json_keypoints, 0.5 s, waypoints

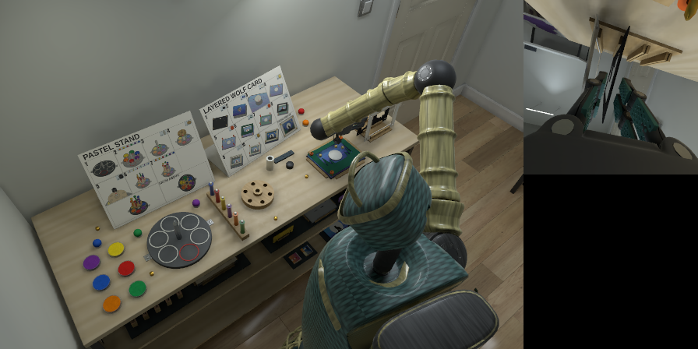R 775 -456 104, 20 -94 -27, 98 21 0, 23. Base. Camera -257 438 1257, 60 -26 -76, -39 -92 0
{"arm": {"points": [750.7, -343.0, 136.4, 753.4, -460.7, 104.5, 795.8, -451.7, 104.3]}, "base": [0.0, 0.0, 0.000]}

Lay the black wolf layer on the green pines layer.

{"arm": {"points": [750.9, -344.9, 135.7, 765.0, -460.2, 103.8, 784.9, -455.9, 103.8]}}
